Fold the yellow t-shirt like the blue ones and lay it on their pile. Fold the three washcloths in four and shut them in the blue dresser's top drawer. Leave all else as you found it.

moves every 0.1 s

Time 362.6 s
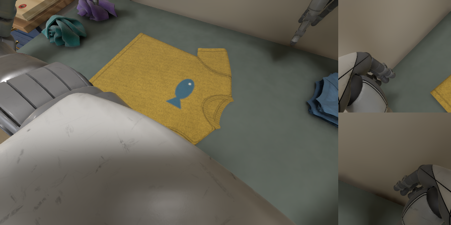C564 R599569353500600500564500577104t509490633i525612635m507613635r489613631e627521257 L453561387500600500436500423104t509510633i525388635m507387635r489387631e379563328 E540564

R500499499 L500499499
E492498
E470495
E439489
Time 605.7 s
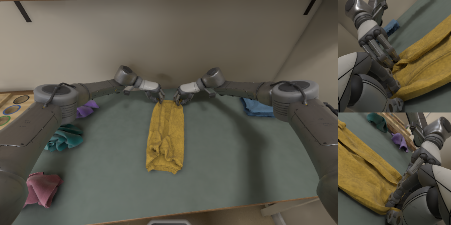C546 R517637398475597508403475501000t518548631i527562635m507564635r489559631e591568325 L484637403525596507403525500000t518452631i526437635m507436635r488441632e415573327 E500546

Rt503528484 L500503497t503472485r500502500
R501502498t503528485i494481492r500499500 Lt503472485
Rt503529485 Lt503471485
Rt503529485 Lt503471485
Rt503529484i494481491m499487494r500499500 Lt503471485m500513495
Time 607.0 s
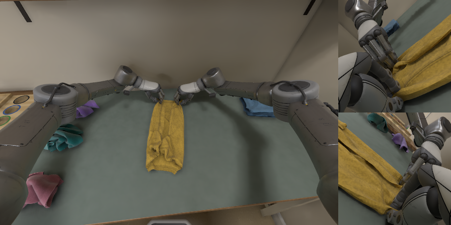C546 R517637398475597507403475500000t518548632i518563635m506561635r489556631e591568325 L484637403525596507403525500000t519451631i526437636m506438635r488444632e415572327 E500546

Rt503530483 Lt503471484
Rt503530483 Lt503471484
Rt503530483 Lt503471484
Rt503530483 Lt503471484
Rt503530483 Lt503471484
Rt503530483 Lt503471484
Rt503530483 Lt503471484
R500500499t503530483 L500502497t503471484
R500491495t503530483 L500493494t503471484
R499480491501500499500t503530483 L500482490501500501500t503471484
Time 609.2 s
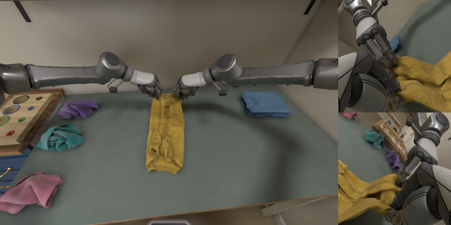C546 R515606374477594524403476502000t518548632i518563635m506561635r489556631e615541314 L483606378524594523403524502000t519451632i525437636m507438636r488444632e384547315 E500546

R498480476504501500500t503530483 L498479475504500500500t503471484
R499481475504501500500t503530483 L499481474504500500500t503471484
R499485474504501500500t503530483 L499485474504500500500t503471484
R498488474504501500500t503530483 L498489474504499500500t503471484
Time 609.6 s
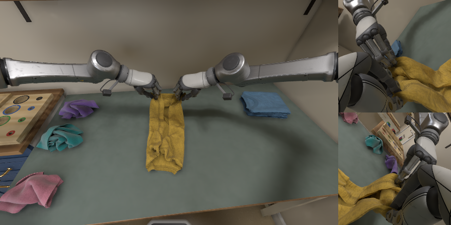C546 R515599364477592531403476502000t518548632i518563635m506561635r489556631e620532309 L482599368524592530403524503000t519451632i525437636m507438636r488444632e378539309 E500546

R498493474504501500500t503530483 L498492473504499500500t503471483
R498497474505502500500t503530483 L498497472504500500500t503471483
R498501472505502500500t503530483 L498501472505500500500t503471483
R498503471505501499500t503530483 L498504471505499500500t503471484
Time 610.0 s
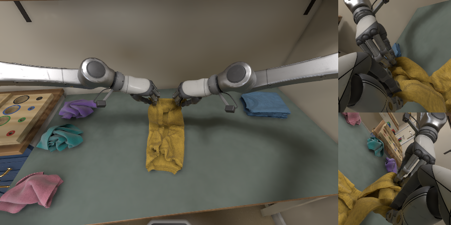C546 R514598353478590538403475503000t518548632i518563635m506561635r489556631e622524305 L481598357523590537403524503000t519451632i525437636m507438636r488444632e373534304 E500546

R498506470504501499500t503530483 L498505470505499499500t503471484
R498507470504501500500t503530483 L498506469505500499500t503471484
R498508471505502500500t503530483 L499509470504500500500t503471483
R498509472505502500500t503530483 L499509471504499500500t503471483
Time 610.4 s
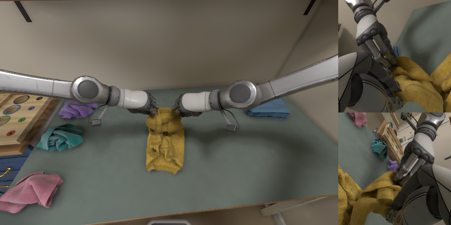C546 R513601342480587545403475503000t518548632i518563635m506561635r489556631e618515305 L480602345524587544403524504000t519451632i525437636m507438636r488444632e371528299 E500546

R499510473505501499500t503530483 L499510472505499500500t503471483
R499511474504501499500t503530483e484492509 L499510474505500500500t503471484
R499513475504502500500t503530483e483498512 L499513474504500501500t503471484
R498515476504502500500t503530483e488510514 L499515475503499501500t503471484
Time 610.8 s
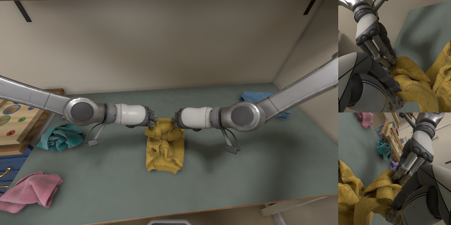C546 R512606331481584551403475504000t518548632i518563635m506561635r489556631e612512309 L479606334523584550403524505000t519451632i525437636m507438636r488444632e374520300 E500546

R499517477504501499500t503530483e494522514 L499517476503499500500t503471483
R499519478504501499500t503530483e498531514 L499519477504500500500t503471483e505511510
R499521478505501500500t503530483e501541513 L499521477504500500500t503471483e499524508
R499520479504501500500t503530483e504545510 L498520479504499500500t503471483e496531504
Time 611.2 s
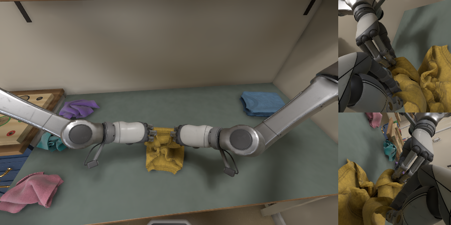C546 R512615322482580557403476504000t518548632i518563635m506561635r489556631e610524315 L479615325523581554403524505000t519451632i525437636m507438636r488444632e376524304 E500546

R499512487t503530483e504531505 L499513487t503471484e496523501
R500504495501500500500t503530483e501511501 L500504494t503471484
Rt503530483e499501500 Lt503471483
Rt503530483 Lt503471483
R500499499t503530483 Lt503471483
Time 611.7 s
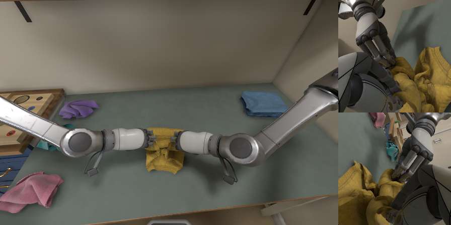C546 R512617321483580558403476504000t518548632i518563635m506561635r489556631e611532316 L478617323523580556403524505000t519451632i525437636m507438636r488444632e375529304 E500546

Rt503530483 Lt503471484
Rt503530483 L501499500t503471484
Rt503530483 Lt503471483
Rt503530483 Lt503471483
Rt503530483 Lt503471483
Rt503530483 Lt503471484
Rt503530483 Lt503471484
